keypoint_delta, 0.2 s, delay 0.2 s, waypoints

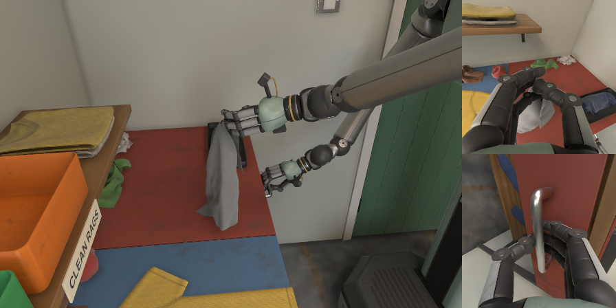R 112 801 1015, -85 53 -6, -53 -85 -4, 0, tips 0 -8 142, 23 7 144, 0 8 144, -23 8 144. L -14 386 751, -92 30 26, 27 0 96, 0, tips 0 3 142, 23 1 143, 0 -14 148, -23 1 143. Base. Camera 1511, -1 54 84, 100 3 0

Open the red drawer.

R499497500500500500500500500t500521489i500492497m500491497r500492497 L500499501501502497501502497t500491495i500500500m500514495r500500500 B499500500
